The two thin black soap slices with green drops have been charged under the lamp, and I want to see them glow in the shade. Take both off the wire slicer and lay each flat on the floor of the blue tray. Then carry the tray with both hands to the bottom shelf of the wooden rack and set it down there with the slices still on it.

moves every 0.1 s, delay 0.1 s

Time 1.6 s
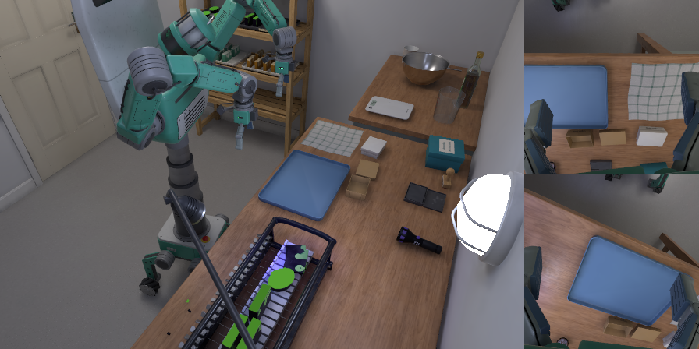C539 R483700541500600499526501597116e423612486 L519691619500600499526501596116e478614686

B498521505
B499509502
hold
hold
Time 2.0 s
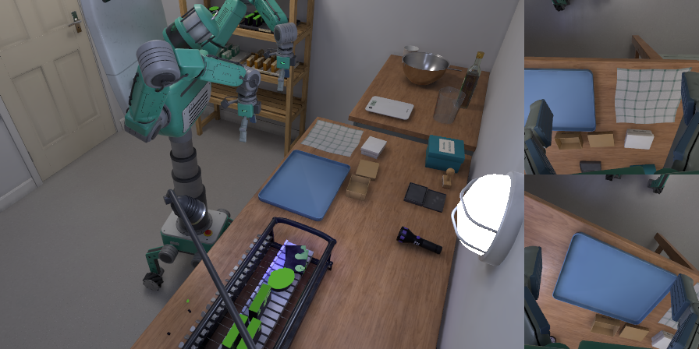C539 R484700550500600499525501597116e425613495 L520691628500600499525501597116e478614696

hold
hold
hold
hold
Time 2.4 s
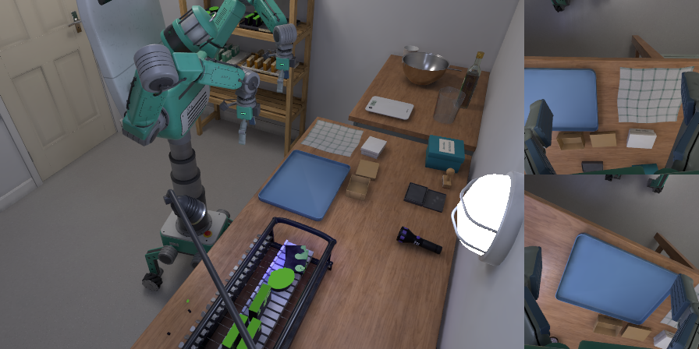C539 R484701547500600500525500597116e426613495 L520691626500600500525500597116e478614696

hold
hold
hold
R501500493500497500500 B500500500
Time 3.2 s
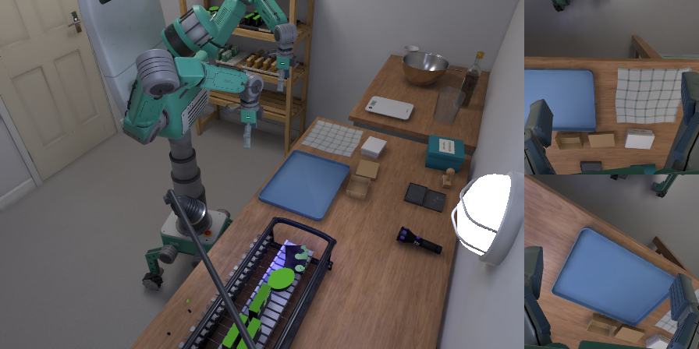C539 R489703538500600500508500600105e427617488 L520691628500600500525500597116e478614698

R519511443500475500495
R520512440500474499500
R520511440500473499494
R521511441499473499500e501530475
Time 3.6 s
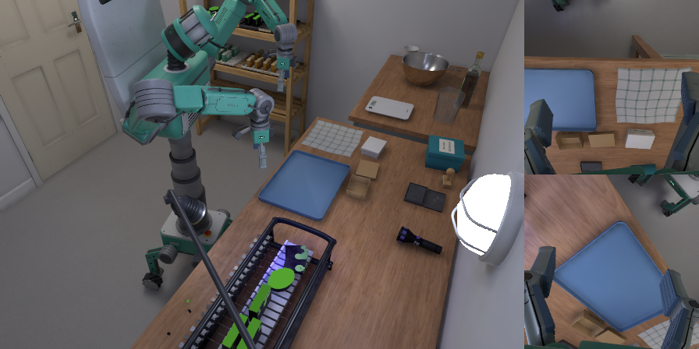C539 R497708516500600501475499597096e426627476 L520691627500600500525500597116e478614698

R521511442499474499495e504530479
R521511442499474500500e505527483
R521510442499473500494e507525487
R521510442499473499500e510524490
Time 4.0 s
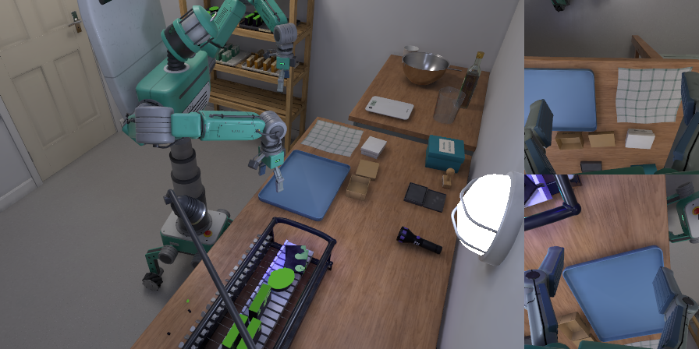C539 R506713490499600501439499579085e426640466 L520691627500600500525500597116e478614698

R522511442499473499495e513523494
R522510443499473499500e517523497
R522510443499474499495e520524500
R520513447499475499500
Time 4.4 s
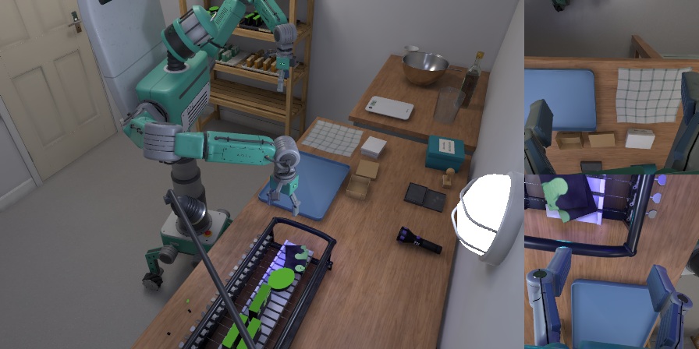C539 R515719465499600501413499549074e430650463 L520691627500600500525500597116e478614698

R518518452499477499500
R515523463499485499500
R511527475
R507522486
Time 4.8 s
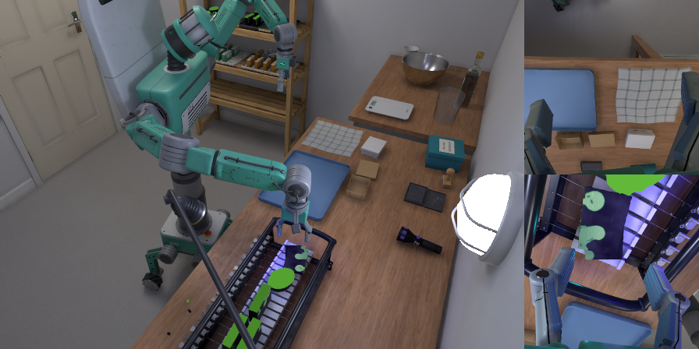C539 R522729445499600501403499525073e439660464 L520691627500600500525500597116e478614698

R504514493
R502505498
hold
hold
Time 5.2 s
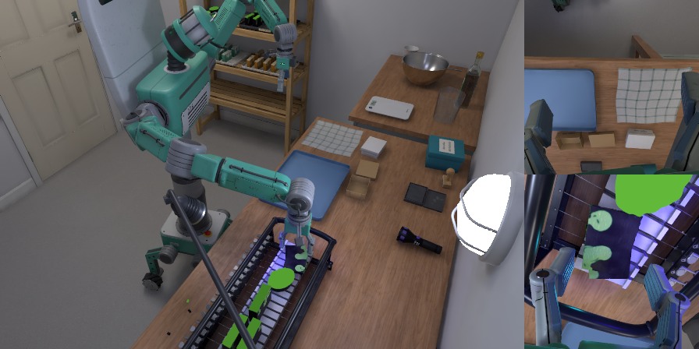C539 R524735441500600500403500525073e443665465 L520691627500600500525500597116e478614698

R499498502
R499498502
hold
R499497503
R498496503
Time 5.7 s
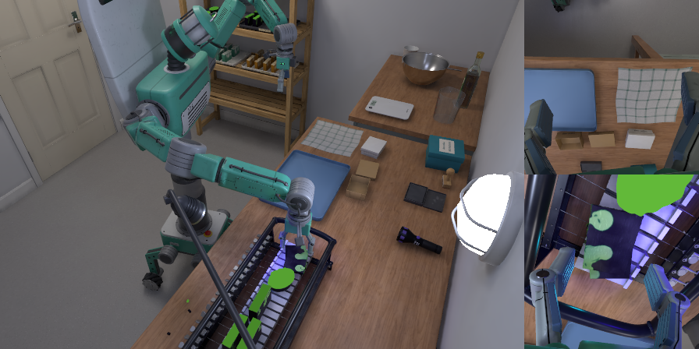C539 R524735441500600500403500525073e443665465 L520691627500600500525500597116e478614698

R498496503
hold
hold
R499504501
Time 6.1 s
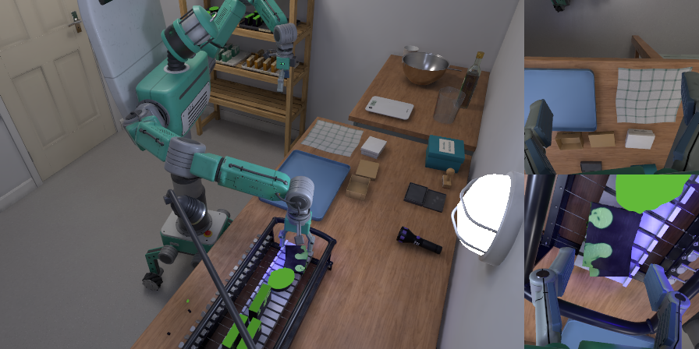C539 R524734442500600500403500525072e443665465 L520691627500600500525500597116e478614698

R500511502
R500521502
R501526502
R500524501
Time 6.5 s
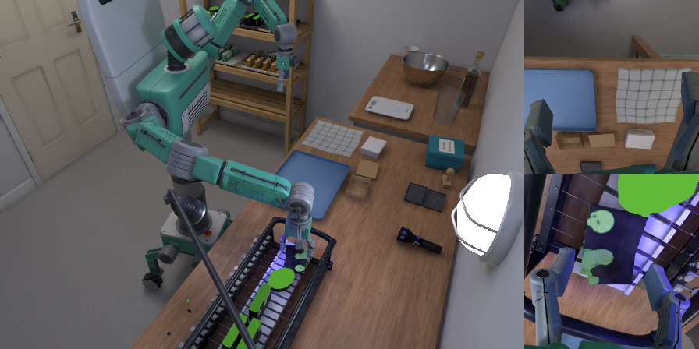C539 R525741442500600500403500525072e444667465 L520691627500600500525500597116e478614698

R500517501e505515501
R499512501
R498509501
R499504502
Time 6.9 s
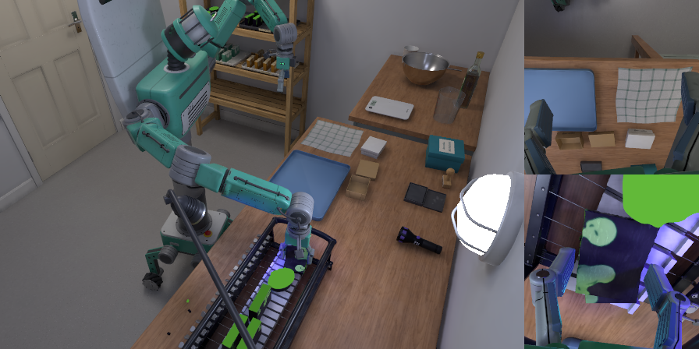C539 R525749442500600500403500525073e445672465 L520691627500600500525500597116e478614698

R499500502
hold
R498498501500500500484
hold
hold
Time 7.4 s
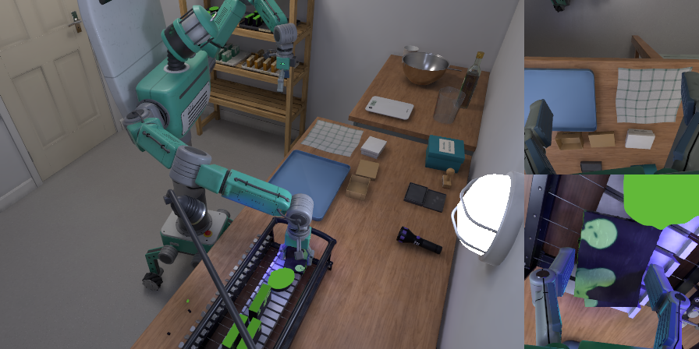C539 R525751442500600500403500525073e446673465 L520691627500600500525500597116e478614698

R499497502
hold
hold
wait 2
R499492502
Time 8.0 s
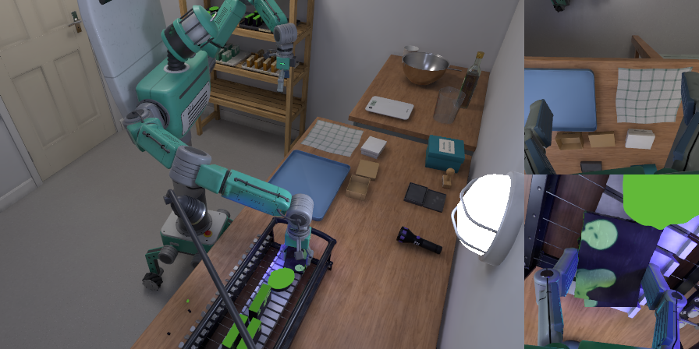C539 R525750442500600500403500525065e446673465 L520691627500600500525500597116e478614698

R499484502
R499471501
R499460501
R498454502
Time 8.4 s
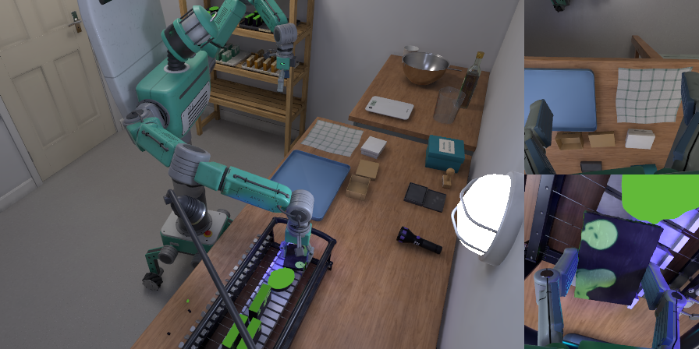C539 R525742442500600500403500525065e444668465 L520691627500600500525500597116e478614698

R498455502
R499466502
R499479502
R499490501
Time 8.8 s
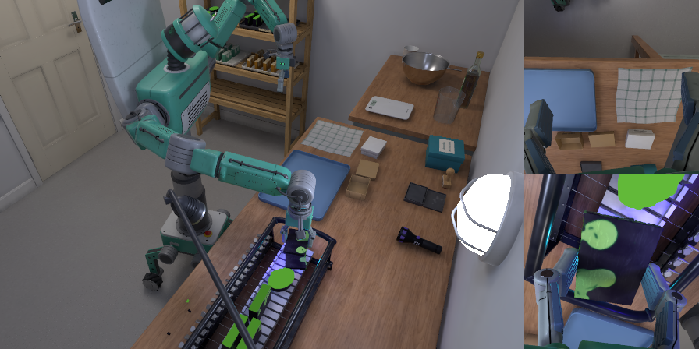C539 R525727442500600500403500525065e443661466 L520691627500600500525500597116e478614698

Re503506501
hold
R498498502
hold
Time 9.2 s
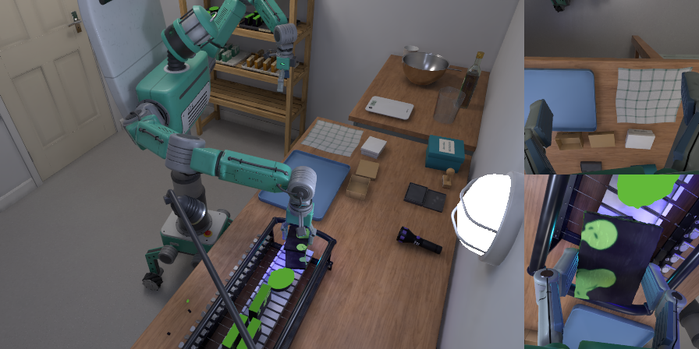C539 R525726442500600500403500525065e443662466 L520691627500600500525500597116e478614698

R499497503
R500496507
R501493514
R504490526500501500500
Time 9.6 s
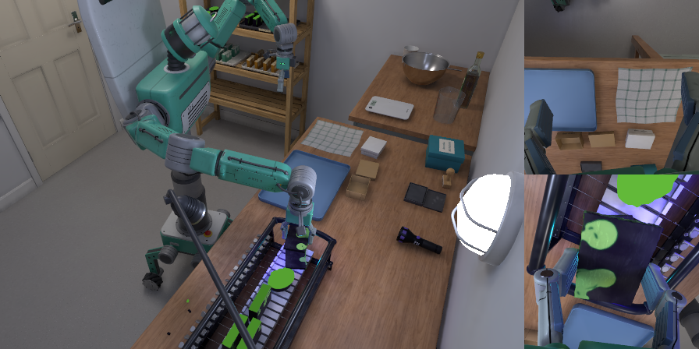C539 R525725443500600500403500525065e443662466 L520691627500600500525500597116e478614698

R506489538500502500500
R509491549500503500500
R510494557500503500500
R511496561500503500500e514494514
